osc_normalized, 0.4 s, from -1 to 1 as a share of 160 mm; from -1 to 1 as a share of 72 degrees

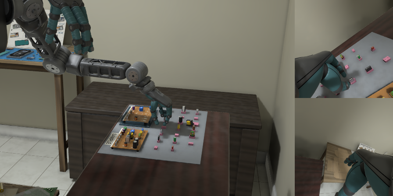R 632 -71 507, 0 0 -100, 100 0 0, 96, tips 15 -12 123, 21 106 124, 4 106 125, -13 107 122. L 396 594 45, 1 -1 -100, -89 -46 0, 6, tips 15 -32 124, 16 -62 125, 7 -44 74, -10 -40 66. Base. Camera 1262 -611 682, -58 74 -34, 78 62 2

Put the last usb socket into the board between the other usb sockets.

[0.000, 0.000, 0.000, 0.000, 0.000, 0.000, -1.00, 0.000, 0.000, 0.000, 0.000, 0.000, 0.000, 0.000, 0.000, 0.000, 0.000, 0.000, 0.000, 0.046, -0.027, -0.127, 0.000, 0.000, 0.000, 0.94, 0.003, -0.020, -0.005, 0.001, 0.012, 0.000, 0.000, 0.000, 0.000, 0.000, 0.000, 0.000, 0.000, 0.000, 0.000]
